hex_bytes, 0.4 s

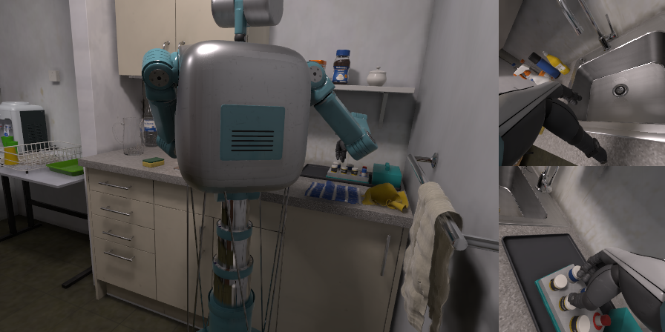R 462 308 1447, 0 100 0, -3 0 100, 34, tips 15 22 124, 21 71 125, 4 72 125. L -98 270 1378, 0 100 0, 26 0 -96, 96, tips 15 12 123, 21 -106 124, 4 -106 125. Base. Camera 706, 1 25 97, 100 -5 0

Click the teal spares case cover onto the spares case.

6C67CA7D780580FB84A46800800800800800800800800800800800800800800800000800800800800800800800800800800800800
